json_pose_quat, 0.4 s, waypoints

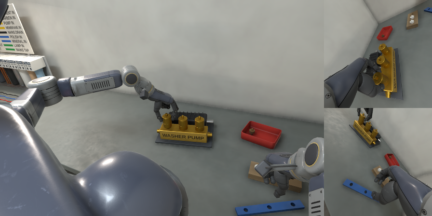R 447 -338 96, 0 0 -100, 84 54 0, 27, tips 15 26 124, 24 68 126, 6 68 125, -10 40 67, -21 39 60. L 597 92 108, 0 0 -100, -73 68 0, 31, tips 14 -25 124, 24 -71 126, 6 -70 125, -10 -41 57, -21 -41 51. Base. Camera -1 -334 594, 69 51 -51, 54 -84 -11
{"right": {"position": [0.447, -0.338, 0.096], "rotation": [0.000, 0.479, 0.878, 0.000], "gripper": 0.027, "thumb": [0.015, 0.026, 0.124], "index": [0.024, 0.068, 0.126], "middle": [0.006, 0.068, 0.125], "ring": [-0.010, 0.040, 0.067], "little": [-0.021, 0.039, 0.060]}, "left": {"position": [0.597, 0.092, 0.108], "rotation": [0.002, 0.400, -0.916, 0.000], "gripper": 0.031, "thumb": [0.014, -0.025, 0.124], "index": [0.024, -0.071, 0.126], "middle": [0.006, -0.070, 0.125], "ring": [-0.010, -0.041, 0.057], "little": [-0.021, -0.041, 0.051]}, "base": [0.000, 0.000, 0.000]}

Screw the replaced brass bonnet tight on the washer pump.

{"right": {"position": [0.447, -0.339, 0.096], "gripper": 0.026, "thumb": [0.015, 0.026, 0.125], "index": [0.023, 0.068, 0.126], "little": [-0.021, 0.039, 0.059]}, "left": {"position": [0.596, 0.091, 0.108], "rotation": [0.000, 0.063, -0.998, -0.001], "gripper": 0.016, "thumb": [0.016, -0.035, 0.122], "index": [0.023, -0.064, 0.124], "middle": [0.006, -0.066, 0.124], "ring": [-0.010, -0.043, 0.056], "little": [-0.021, -0.042, 0.051]}}
